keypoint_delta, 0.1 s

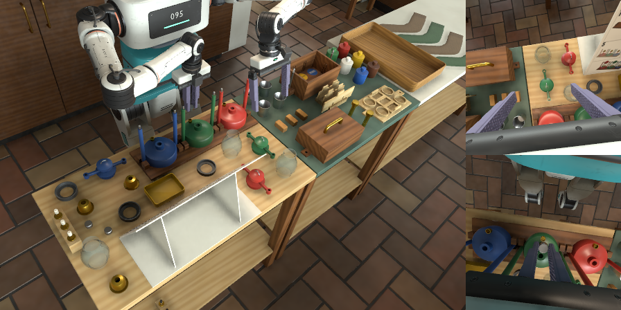R -60 939 1024, 0 100 0, 77 0 64, 22. L 209 830 964, 17 97 -20, -77 0 -64, 128. Base. Camera 1059, 8 76 65, 100 -10 0

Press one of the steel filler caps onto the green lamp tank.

R499510500508500507493500494 L500500500 B500500500
